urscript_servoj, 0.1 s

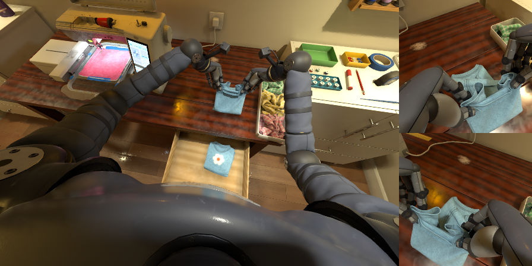R joints 34 13 -16 95 40 -92 28, 573 -100 327, -26 43 -87, 97 15 -21, 0, tips 15 39 125, 21 56 127, 2 53 126, -11 43 120, -28 49 109. L joints 53 24 -54 92 53 -72 55, 571 3 328, -26 -43 -87, -97 15 21, 1, tips 15 -37 125, 22 -52 126, 8 -52 127, -11 -43 119, -28 -49 110. Torso joints 659. Base. Camera 110 11 802, 41 8 -91, 19 -98 0
servoj([0.5942, 0.2313, -0.2786, 1.6496, 0.6932, -1.6039, 0.4914]) # right
rq_move(254) # right
set_thumb([0.015, 0.039, 0.125]) # right
set_index([0.021, 0.056, 0.127]) # right
set_middle([0.002, 0.053, 0.126]) # right
set_ring([-0.011, 0.043, 0.120]) # right
set_little([-0.028, 0.049, 0.109]) # right
servoj([0.9203, 0.4111, -0.9492, 1.6002, 0.9297, -1.2488, 0.9664]) # left
rq_move(253) # left
set_thumb([0.015, -0.037, 0.125]) # left
set_index([0.022, -0.052, 0.126]) # left
set_middle([0.008, -0.052, 0.127]) # left
set_ring([-0.011, -0.043, 0.119]) # left
set_little([-0.028, -0.049, 0.110]) # left
set_torso([0.659])
set_base([0.000, 0.000, 0.0000])

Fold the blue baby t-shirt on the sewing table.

servoj([0.6878, 0.2194, -0.3111, 1.4490, 0.7331, -1.5813, 0.4644]) # right
rq_move(255) # right
set_thumb([0.020, 0.080, 0.103]) # right
set_index([0.019, 0.032, 0.116]) # right
set_middle([0.004, 0.041, 0.119]) # right
set_ring([-0.012, 0.043, 0.120]) # right
servoj([0.9676, 0.3385, -0.9443, 1.3908, 1.0122, -1.2557, 0.8736]) # left
rq_move(255) # left
set_thumb([0.020, -0.077, 0.103]) # left
set_index([0.018, -0.029, 0.114]) # left
set_middle([0.005, -0.037, 0.119]) # left
set_ring([-0.012, -0.043, 0.120]) # left
set_base([0.000, 0.000, -0.0003])
